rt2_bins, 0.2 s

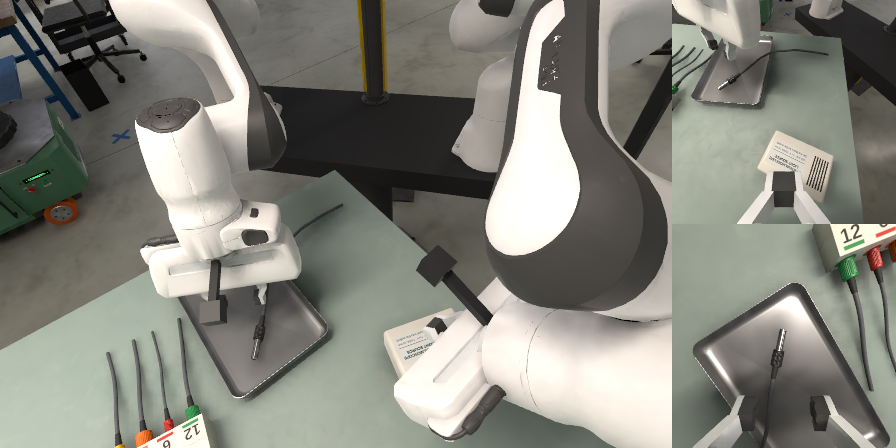R 709 25 950, 24 11 -96, 40 -92 0, 44. L 714 309 1008, -37 -64 -67, -87 50 0, 0. Camera 931 310 1439, -60 -29 -75, -31 94 -12

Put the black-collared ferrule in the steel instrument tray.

0 123 126 145 128 128 128 116 128 128 128 128 128 128 254
